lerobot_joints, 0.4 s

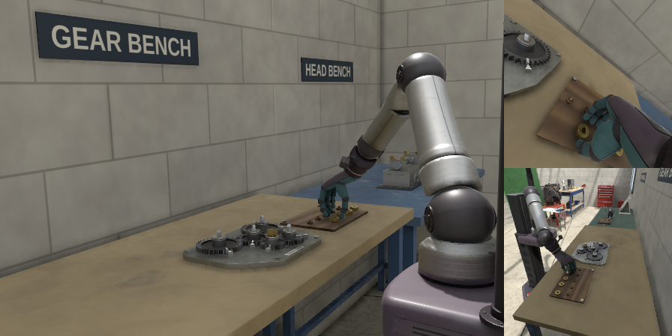R joints 53 42 7 80 36 38 -71, 527 -388 886, 0 0 -100, 100 -5 0, 38, tips 15 20 124, 21 73 126, 4 73 125, -12 73 122, -28 76 109. Torso joints 597. Base. Camera -191 924 1241, 61 -78 -14, -79 -61 -3
{"j1.pos": 53.3, "j2.pos": 41.5, "j3.pos": 7.3, "j4.pos": 79.9, "j5.pos": 36.4, "j6.pos": 37.5, "j7.pos": -71.3, "grip.pos": 40, "thumb_x.pos": 15.1, "thumb_y.pos": 19.9, "thumb_z.pos": 124.1, "index_x.pos": 21.5, "index_y.pos": 72.6, "index_z.pos": 125.6, "middle_x.pos": 4.4, "middle_y.pos": 73.4, "middle_z.pos": 125.0, "ring_x.pos": -12.2, "ring_y.pos": 73.3, "ring_z.pos": 121.7, "little_x.pos": -27.8, "little_y.pos": 75.7, "little_z.pos": 109.2, "t1.pos": 596.5, "forward.pos": 0.0, "left.pos": 0.0, "turn_left.pos": 0.0}

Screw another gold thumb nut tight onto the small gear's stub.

{"j1.pos": 52.5, "j2.pos": 42.5, "j3.pos": 6.1, "j4.pos": 80.2, "j5.pos": 38.7, "j6.pos": 36.7, "j7.pos": -73.5, "grip.pos": 27, "thumb_x.pos": 15.2, "thumb_y.pos": 25.6, "thumb_z.pos": 124.2, "index_x.pos": 21.5, "index_y.pos": 63.0, "index_z.pos": 125.2, "middle_x.pos": 4.4, "middle_y.pos": 67.0, "middle_z.pos": 125.0, "ring_x.pos": -12.2, "ring_y.pos": 65.3, "ring_z.pos": 121.7, "little_x.pos": -27.8, "little_y.pos": 67.7, "little_z.pos": 109.2, "t1.pos": 596.8, "forward.pos": 0.0, "left.pos": 0.0, "turn_left.pos": 0.0}
